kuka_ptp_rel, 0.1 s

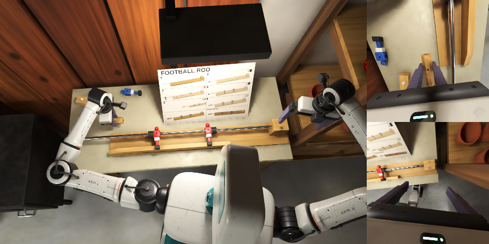R joints 149 43 -123 93 -50 100 -139, 414 -259 303, 0 0 -100, 0 -100 0, 128. L joints 70 90 -65 102 -89 95 -63, 364 509 66, 0 0 -100, -97 -25 0, 29. Torso joints 213. Base. Camera 9 108 1216, 33 6 -94, 19 -98 0

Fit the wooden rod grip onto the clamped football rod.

R: PTP_REL {A1 0.03, A2 0.08, A3 -0.01, A4 0.07, A5 -0.02, A6 -0.01, A7 -0.01}
L: PTP_REL {A1 1.18, A2 -0.26, A3 1.52, A4 -0.18, A5 0.45, A6 2.65, A7 0.11}
L: GRIP(16.7)
